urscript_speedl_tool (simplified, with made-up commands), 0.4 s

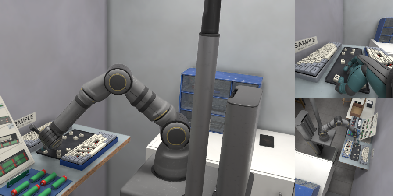R -379 607 1167, -59 73 34, 51 0 86, 11, tips 14 23 90, 14 56 91, 6 37 62. Base. Camera 635, 1 31 95, 100 -4 0

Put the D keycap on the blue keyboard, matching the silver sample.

speedl(in_tool([0.002, 0.002, 0.044, -0.02, 0.00, 0.02]), a=5)
rq_move(222)
set_thumb([0.000, 0.000, 0.000])
set_index([0.000, 0.000, 0.000])
set_middle([0.000, 0.000, 0.000])
set_base([0.000, 0.000, 0.000])
